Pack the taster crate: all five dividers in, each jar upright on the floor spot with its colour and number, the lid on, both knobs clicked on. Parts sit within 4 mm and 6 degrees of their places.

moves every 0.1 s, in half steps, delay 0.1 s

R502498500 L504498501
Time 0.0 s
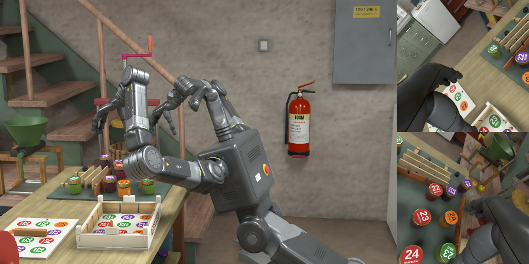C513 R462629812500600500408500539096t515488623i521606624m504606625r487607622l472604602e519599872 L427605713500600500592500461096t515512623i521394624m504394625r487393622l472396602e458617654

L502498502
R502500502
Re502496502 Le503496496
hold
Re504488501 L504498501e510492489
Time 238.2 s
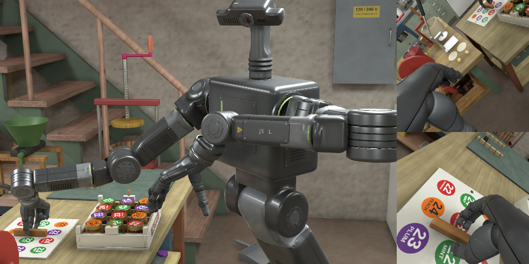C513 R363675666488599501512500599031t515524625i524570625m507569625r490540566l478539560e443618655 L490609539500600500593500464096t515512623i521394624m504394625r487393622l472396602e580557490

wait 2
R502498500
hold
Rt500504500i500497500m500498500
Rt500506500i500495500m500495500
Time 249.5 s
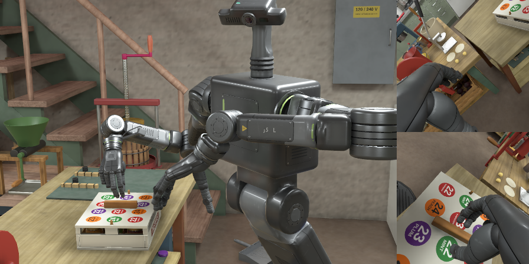C513 R436648681513599502495503400037t515521625i524573625m506573625r490540566l479539560e496622730 L493610546500600500594500465096t515512623i521394624m504394625r487393622l472396602e583557497

B465467511
B461463512
B457459513
B454456514
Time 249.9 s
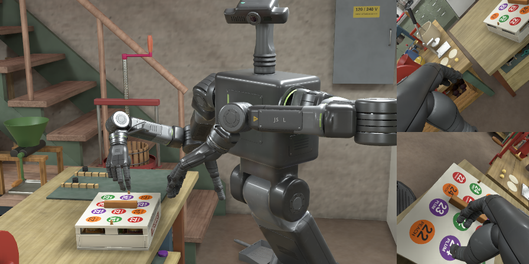C513 R439648700513599502498503400037t515521625i524573625m506573625r490540566l479539560e497622748 L500609566500600500595500468096t515512623i521394624m504394625r487393622l472396602e591557518

B452454515
B450453516
B449452516
B449451516
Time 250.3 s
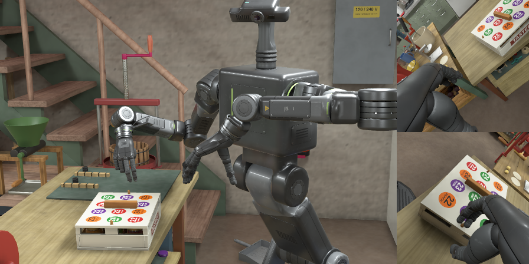C513 R442648724513599503503503400037t515521625i524573625m506573625r490540566l479539560e497622774 L509609594500600500596500473096t515512623i521394624m504394625r487393622l472396602e601557549

B451452515
B452454515
B454457514
B458460513
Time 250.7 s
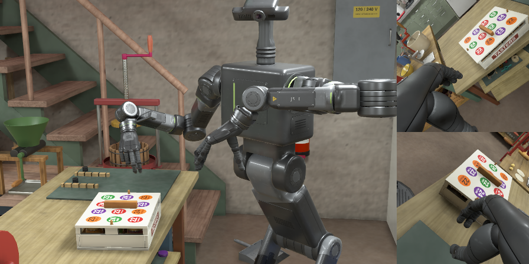C513 R443648749513599503507502400037t515521625i524573625m506573625r490540566l479539560e496622801 L516609622500600500597500477096t515512623i521394624m504394625r487393622l472396602e611557581

B461463512
B465467511
B471473509
B476478507
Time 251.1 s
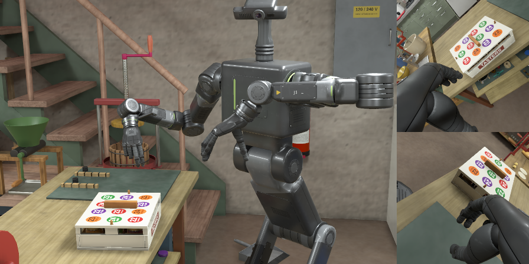C513 R443648767513599504511502401037t515521625i524573625m506573625r490540566l479539560e494622823 L521609643500600500598500481096t515512623i521394624m504394625r487393622l472396602e617557607

B482483505
B488488504
B494494502
hold
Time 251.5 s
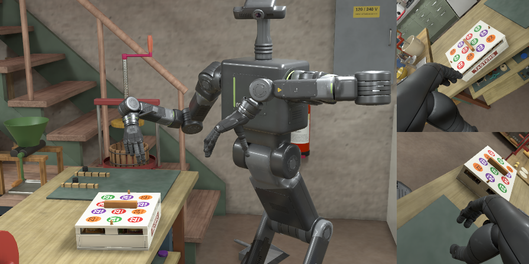C513 R443648775513599504512502401037t515521625i524573625m506573625r490540566l479539560e493622833 L523609652500600500598500482096t515512623i521394624m504394625r487393622l472396602e620557620

hold
hold
hold
hold
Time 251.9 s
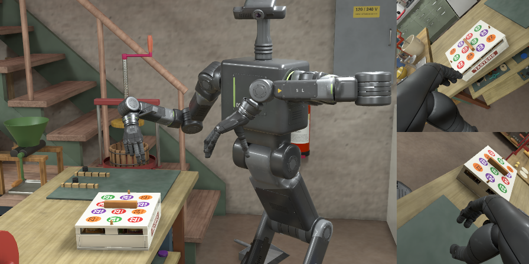C513 R443648775513599504512503401037t515521625i524573625m506573625r490540566l479539560e493622834 L523609652500600500598500482096t515512623i521394624m504394625r487393622l472396602e620557620

hold
hold
hold
R486498510500506500500
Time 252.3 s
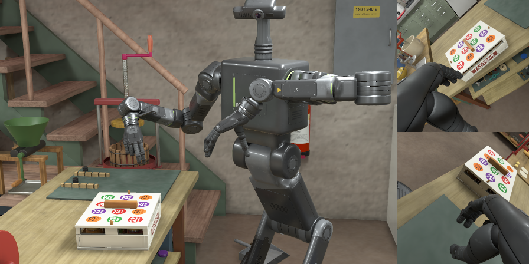C513 R443648775513599504512502401037t515521625i524573625m506573625r490540566l479539560e493622834 L523609652500600500598500482096t515512623i521394624m504394625r487393622l472396602e620557620

R472498524500514502500
R453498541500524502500
R439500555500532502500
R424500569500542502500
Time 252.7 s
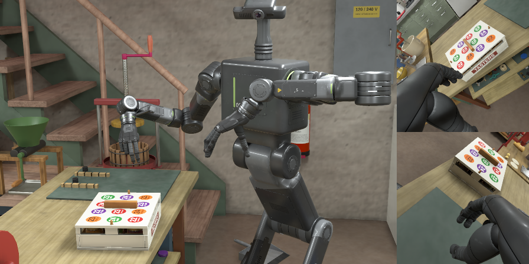C513 R436648781512599502500502400037t515521625i524573625m506573625r490540566l479539560e493622834 L523609652500600500598500482096t515512623i521394624m504394625r487393622l472396602e620557620

R417498576501550504500
R415498578501554506500
R417498576501556506500
R418498574503556505500
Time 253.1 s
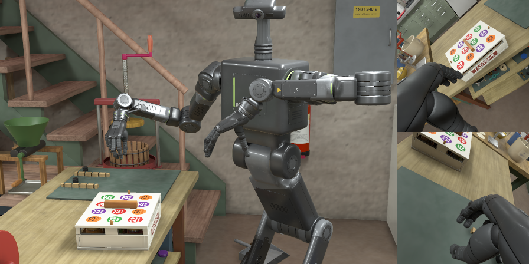C513 R419648797510599498465501406037t515521625i524573625m506573625r490540566l479539560e492621834 L523609652500600500598500482096t515512623i521394624m504394625r487393622l472396602e620557620

R420496570503556505500
R420496569503554505500
R422498571503554505500
R422498571505556505500
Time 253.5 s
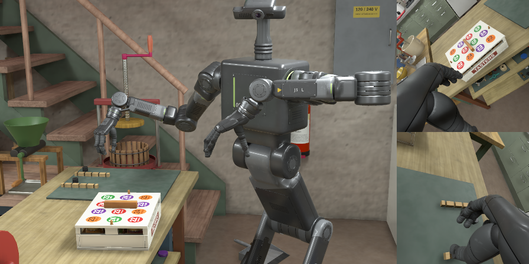C513 R403648812506600496432501427037t515520625i524573625m506573625r490540566l479539560e488620834 L523609652500600500598500482096t515512623i521394624m504394625r487393622l472396602e620557620

R420498570505556505500
R418500570505556505500
R418510570505554505500
R421528567506554503500
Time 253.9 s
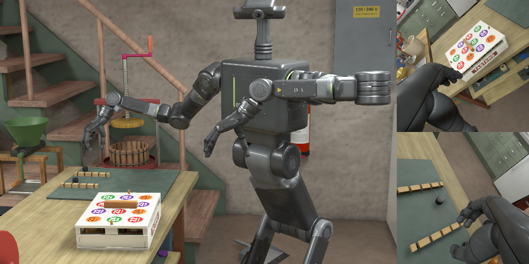C513 R386649827503600497409501458037t515521625i524573625m506573625r490540566l479539560e482617833 L523609652500600500598500482096t515512623i521394624m504394625r487393622l472396602e620557620

R430544560506550503500
R449558543506544503500
R468564525506534503500
R484556510504524503500
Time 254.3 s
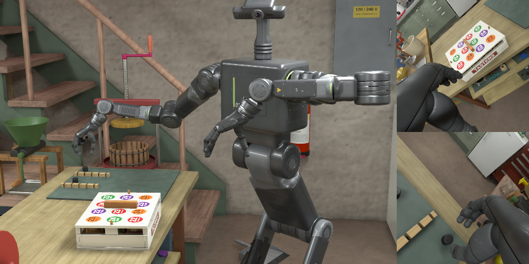C513 R374659839501600499400501490037t515521625i524573625m506573625r490540566l479539560e473614829 L522609652500600500598500482096t515512623i521394624m504394625r487393622l472396602e620557620

R493542503502518502500
R498522498
R500506498
R500498498502500500500
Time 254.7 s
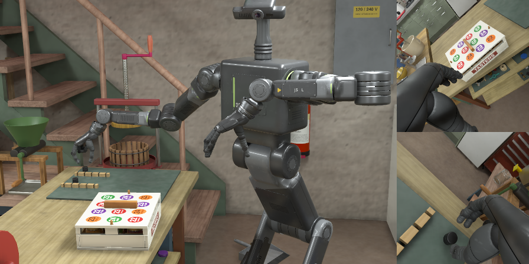C513 R372667840500600499400500501037t515520625i524573625m506573625r490540566l479539560e472617826 L523609652500600500598500482096t515512623i521394624m504394625r487393622l472396602e620557620

hold
hold
R502508498
R504520499
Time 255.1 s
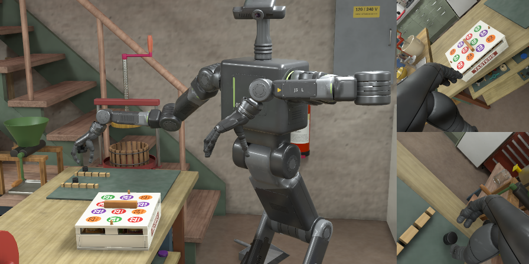C513 R372667840500600500400500501037t515520625i524573625m506573625r490540566l479539560e472617826 L523609652500600500598500482096t515512623i521394624m504394625r487393622l472396602e620557620

R504532499
R502532498
R500528498
R500516498
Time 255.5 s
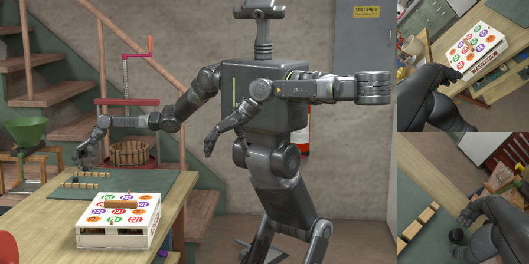C513 R373674840500600500400500501037t515520625i524573625m506573625r490540566l479539560e472618824 L522609652500600500598500482096t515512623i521394624m504394625r487393622l472396602e620557620

R500506498
hold
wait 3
Rt500504500i500497500m500498500
Rt500506500i500495500m500496500
